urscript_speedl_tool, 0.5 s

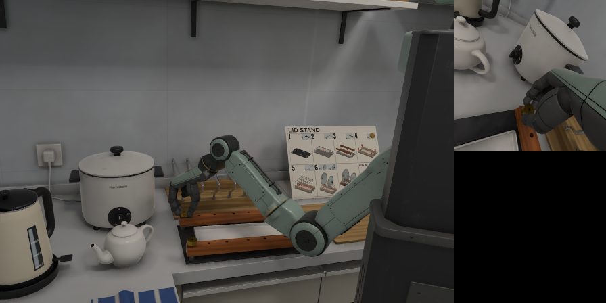R -111 549 1084, 0 100 0, -90 0 44, 17, tips 18 37 148, 31 74 150, 8 74 150, -13 52 68. Base. Camera 619, 1 30 95, 100 -5 0

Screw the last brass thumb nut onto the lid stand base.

speedl(in_tool([0.000, 0.001, 0.000, 0.00, 0.01, 0.29]), a=5)
rq_move(250)
set_thumb([0.002, 0.002, 0.000])
set_index([0.000, 0.000, 0.000])
set_middle([0.000, 0.000, 0.000])
set_ring([0.000, 0.000, 0.000])
set_base([0.000, 0.000, 0.000])
